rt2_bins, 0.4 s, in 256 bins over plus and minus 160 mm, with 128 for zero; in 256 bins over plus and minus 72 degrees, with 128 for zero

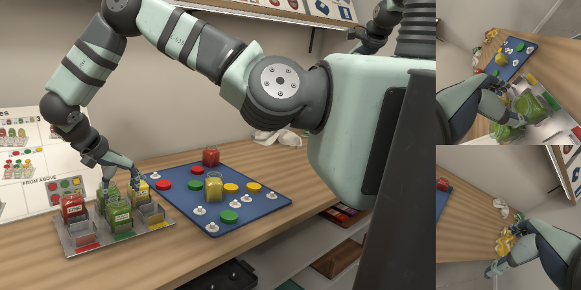R 462 -103 396, 0 0 -100, 100 0 0, 81, tips 13 -10 103, 18 89 104, 3 90 105, -11 90 102. L 254 516 113, 0 0 -100, -62 78 0, 65, tips 13 0 105, 17 -78 106, 3 -78 106, -11 -79 103. Base. Camera -428 333 485, 94 -6 -33, -4 -100 7

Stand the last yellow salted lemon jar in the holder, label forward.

0 128 128 128 128 128 128 0 128 128 128 128 128 128 128 128 128 128 128 128 155 90 137 128 128 182 42 128 128 128 128 129 128 128 129 128 128 129 127 128 128 128
